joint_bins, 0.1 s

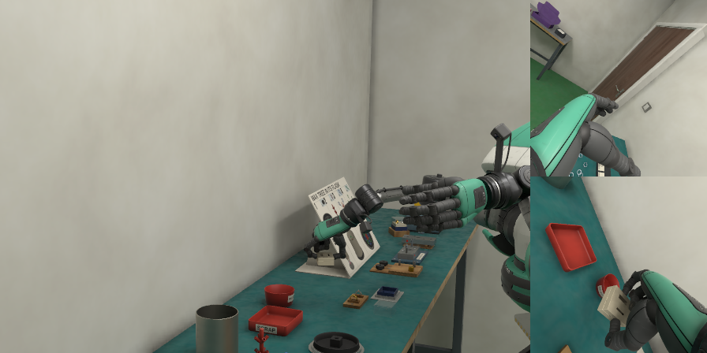R joints 108 59 -92 111 55 -80 44, 566 -255 151, 6 -34 -94, 100 9 3, 25, tips 16 20 106, 17 74 107, 6 45 63, -10 43 56, -22 41 51. L joints 26 68 39 133 39 -90 121, 441 448 467, 98 -15 -13, -15 -99 2, 96, tips 15 12 123, 21 -106 124, 4 -106 125, -13 -107 122, -28 -104 102. Torso joints 221. Base. Camera 609 1655 696, 6 -98 -16, -100 -7 1

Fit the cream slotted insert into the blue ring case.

128 128 128 128 128 128 128 25 128 128 128 128 128 128 128 128 128 128 128 128 128 128 128 128 128 128 128 128 128 128 255 128 128 128 128 128 128 128 128 128 128 128 128 128 128 128 128 123 126 117
